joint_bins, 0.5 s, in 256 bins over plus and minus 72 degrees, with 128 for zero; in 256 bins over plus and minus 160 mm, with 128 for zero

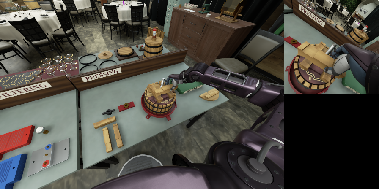R joints 68 79 -77 114 72 -47 34, 472 -282 1012, -2 17 -98, 99 16 0, 26, tips 13 17 105, 20 56 105, 6 56 106, -8 34 48, -18 34 43. Torso joints 732. Base. Head -14 52. Camera 124 -22 1447, 60 -15 -78, -25 -97 0

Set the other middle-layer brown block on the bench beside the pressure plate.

135 113 120 152 100 112 172 36 128 128 128 128 128 128 128 128 128 128 129 127 128 128 128 128 128 128 128 128 128
